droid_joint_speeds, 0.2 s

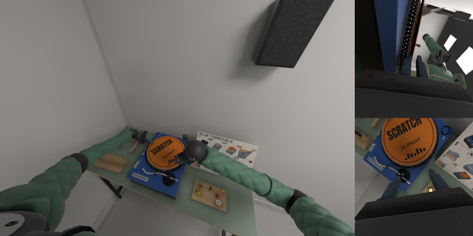R joints 37 29 -65 133 -149 94 -139, 533 51 316, 36 29 -89, 63 -78 0, 75. L joints 39 40 -57 54 145 -98 -25, 742 333 139, -34 -94 -4, -1 -4 100, 13. Torso joints 933. Base. Head 9 39. Camera 149 17 923, 77 12 -63, 16 -99 0

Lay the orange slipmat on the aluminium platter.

[0.01, 0.07, 0.17, -0.11, 0.16, 0.02, 0.16, 0.51, 0.00, 0.00, 0.00, -0.01, 0.00, -0.01, 0.00, 0.88, 0.000, 0.000, 0.000, 0.00, 0.00, 0.00]
